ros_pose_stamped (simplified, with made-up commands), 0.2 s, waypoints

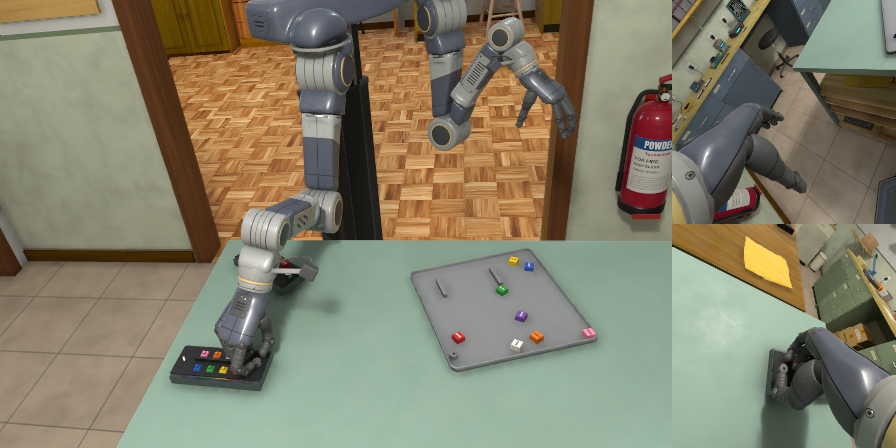R 289 -662 30, 0 0 -100, 21 -98 0, 9, tips 18 30 106, 18 65 107, 6 43 73, -10 40 65, -22 40 57. L 371 200 138, 0 0 -100, -100 0 0, 96, tips 15 12 123, 21 -106 124, 4 -106 125, -13 -107 122, -28 -104 102. Base. Camera 940 -1014 775, -62 56 -55, 72 68 -12
right_pose: {position: {x: 0.2886, y: -0.6615, z: 0.0299}, orientation: {x: -0.994, y: -0.107, z: 0.000, w: 0.002}}
right_gripper: {position: 0.0090}
right_thumb: {thumb_x: 0.0178, thumb_y: 0.0299, thumb_z: 0.1059}
right_index: {index_x: 0.0176, index_y: 0.0647, index_z: 0.1074}
right_middle: {middle_x: 0.0059, middle_y: 0.0431, middle_z: 0.0732}
right_ring: {ring_x: -0.0102, ring_y: 0.0403, ring_z: 0.0648}
right_little: {little_x: -0.0217, little_y: 0.0396, little_z: 0.0571}
left_pose: {position: {x: 0.3706, y: 0.2003, z: 0.1378}, orientation: {x: -0.707, y: 0.707, z: 0.002, w: 0.000}}
left_gripper: {position: 0.0960}
left_thumb: {thumb_x: 0.0151, thumb_y: 0.0120, thumb_z: 0.1231}
left_index: {index_x: 0.0211, index_y: -0.1057, index_z: 0.1242}
left_middle: {middle_x: 0.0040, middle_y: -0.1062, middle_z: 0.1253}
left_ring: {ring_x: -0.0125, ring_y: -0.1069, ring_z: 0.1216}
left_little: {little_x: -0.0281, little_y: -0.1044, little_z: 0.1022}
base: {forward: 0.0000, left: 0.0000, turn_left: 0.000}

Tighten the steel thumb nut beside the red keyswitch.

right_pose: {position: {x: 0.2888, y: -0.6622, z: 0.0297}, orientation: {x: -0.949, y: -0.315, z: 0.001, w: 0.003}}
right_gripper: {position: 0.0099}
right_thumb: {thumb_x: 0.0178, thumb_y: 0.0300, thumb_z: 0.1059}
right_index: {index_x: 0.0172, index_y: 0.0652, index_z: 0.1082}
right_middle: {middle_x: 0.0058, middle_y: 0.0437, middle_z: 0.0731}
right_ring: {ring_x: -0.0102, ring_y: 0.0404, ring_z: 0.0658}
right_little: {little_x: -0.0217, little_y: 0.0396, little_z: 0.0591}
left_pose: {position: {x: 0.3703, y: 0.2010, z: 0.1377}, orientation: {x: -0.707, y: 0.707, z: 0.001, w: 0.001}}
base: {forward: 0.0000, left: -0.0005, turn_left: 0.001}
